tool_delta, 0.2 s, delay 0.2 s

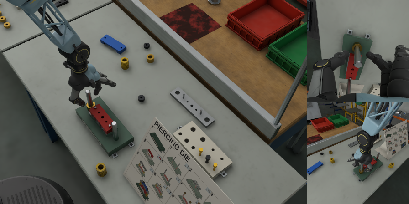R -258 1155 882, 4 100 3, 68 -5 73, 50, tips 0 -38 175, 30 112 168, 0 35 178, -30 109 169. Base. Camera 2118, 0 80 59, 100 0 0

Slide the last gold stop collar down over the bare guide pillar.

R502539420500500515501t500500500i500513489m500501500r500515489 B500500500
